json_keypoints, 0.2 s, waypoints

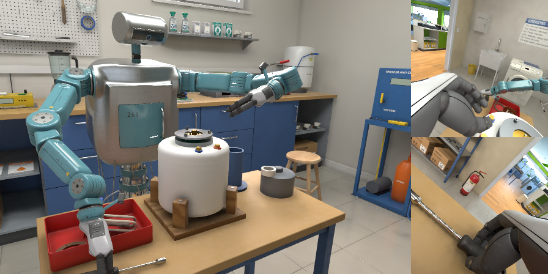R 681 -294 720, 0 0 -100, 100 -7 0, 23, tips 15 26 124, 21 63 126, 4 66 125. L 596 142 1090, -59 -58 -57, -70 71 0, 16, tips 15 -31 124, 24 -62 125, 6 -63 125. Base. Camera 1330 -410 1243, -82 51 -26, 52 85 3
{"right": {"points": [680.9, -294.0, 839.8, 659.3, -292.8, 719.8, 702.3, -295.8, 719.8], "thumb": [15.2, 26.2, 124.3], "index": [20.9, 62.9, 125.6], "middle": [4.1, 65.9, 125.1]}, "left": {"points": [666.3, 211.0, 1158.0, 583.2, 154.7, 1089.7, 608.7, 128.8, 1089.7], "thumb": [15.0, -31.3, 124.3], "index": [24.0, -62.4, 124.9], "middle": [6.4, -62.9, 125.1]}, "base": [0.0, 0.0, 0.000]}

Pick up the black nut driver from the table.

{"right": {"points": [680.8, -294.1, 859.8, 666.7, -293.4, 739.8, 694.8, -295.4, 739.8], "thumb": [18.2, 54.7, 114.3], "index": [20.0, 42.8, 118.1], "middle": [4.6, 55.9, 121.6]}, "left": {"points": [666.3, 211.5, 1158.0, 583.4, 155.0, 1089.7, 608.7, 129.3, 1089.8], "thumb": [14.6, -31.4, 124.5], "middle": [6.3, -62.7, 125.0]}, "base": [-0.1, -0.2, 0.000]}
